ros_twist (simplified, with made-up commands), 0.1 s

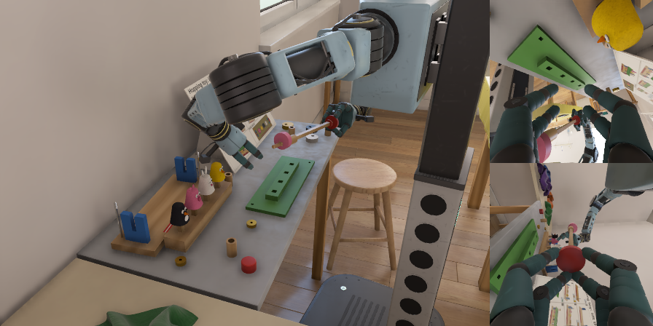R 233 -114 147, 12 98 13, 0 -13 99, 28, tips 19 -23 130, 19 21 129, -19 5 130, -19 -4 131. L 345 191 140, -16 -65 -74, 88 -43 19, 36, tips 18 26 131, 19 -26 131, -19 -26 131, -19 26 131. Base. Camera -160 1012 631, 47 -75 -47, -85 -52 -3

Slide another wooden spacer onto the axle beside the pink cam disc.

right_twist: {linear: {x: 0.001, y: -0.003, z: -0.001}, angular: {x: 0.00, y: 0.00, z: 0.00}}
right_gripper: {position: 0.013}
right_thumb: {thumb_x: 0.000, thumb_y: 0.000, thumb_z: 0.000}
right_index: {index_x: 0.000, index_y: 0.000, index_z: 0.000}
right_middle: {middle_x: 0.000, middle_y: 0.000, middle_z: 0.000}
right_ring: {ring_x: 0.000, ring_y: 0.000, ring_z: 0.000}
left_twist: {linear: {x: 0.136, y: -0.088, z: -0.095}, angular: {x: 1.36, y: 0.41, z: 1.06}}
left_gripper: {position: 0.036}
left_thumb: {thumb_x: 0.000, thumb_y: 0.000, thumb_z: 0.000}
left_index: {index_x: 0.000, index_y: 0.000, index_z: 0.000}
left_middle: {middle_x: 0.000, middle_y: 0.000, middle_z: 0.000}
left_ring: {ring_x: 0.000, ring_y: 0.000, ring_z: 0.000}
cmd_vel: {linear: {x: 0.000, y: 0.000}, angular: {z: 0.00}}
